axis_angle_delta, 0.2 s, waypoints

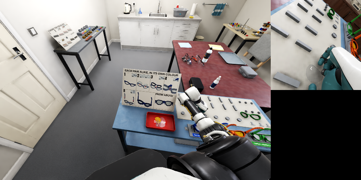R 277 -655 5, -1 0 -100, -59 -81 1, 30, tips 16 16 107, 16 78 107, 6 44 74, -10 40 66, -21 39 60. Base. Head -23 47. Camera 63 -37 714, 63 -26 -73, -39 -92 0

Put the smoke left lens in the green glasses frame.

position: 0.0 0.0 -0.2; gripper: 3.0; thumb: 0.0 0.0 0.0; index: 0.0 0.0 0.0; middle: 0.0 0.0 0.0; ring: 0.0 0.0 -0.1; little: 0.0 0.0 0.0
base: 0.0 0.0 0.0
